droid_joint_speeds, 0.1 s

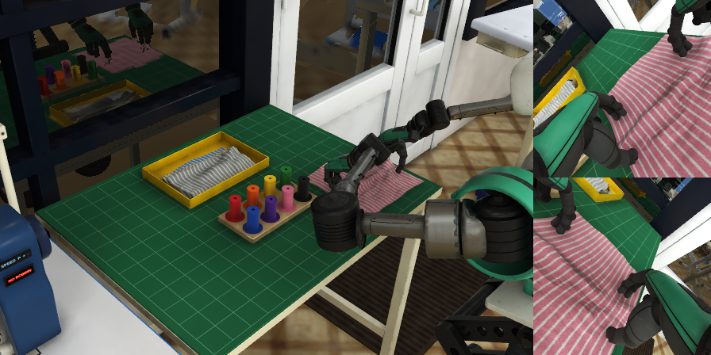R joints 87 59 -93 108 -130 52 -129, 562 -194 816, 2 0 -100, 98 20 2, 58, tips 15 10 124, 24 83 126, 7 83 125, -10 40 66, -21 39 59. L joints 82 28 -86 98 40 -69 66, 561 -1 816, 2 -1 -100, -98 20 -2, 57, tips 15 -11 124, 24 -83 125, 6 -83 125, -10 -40 66, -22 -39 59. Torso joints 200. Base. Camera -236 1086 1764, 58 -58 -57, -69 -73 4

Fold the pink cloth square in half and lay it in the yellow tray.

[0.00, -0.02, 0.00, -0.04, 0.02, -0.01, -0.02, 0.37, 0.000, 0.000, 0.000, 0.000, 0.000, 0.000, 0.000, 0.000, 0.000, 0.000, 0.000, 0.000, 0.000, 0.000, 0.000, 0.00, -0.05, 0.01, -0.08, 0.01, 0.02, -0.03, 0.56, 0.000, 0.000, 0.000, 0.000, 0.000, 0.000, 0.000, 0.000, 0.000, 0.000, 0.000, 0.000, 0.000, 0.000, 0.000, 0.000, 0.000, 0.000, 0.00]
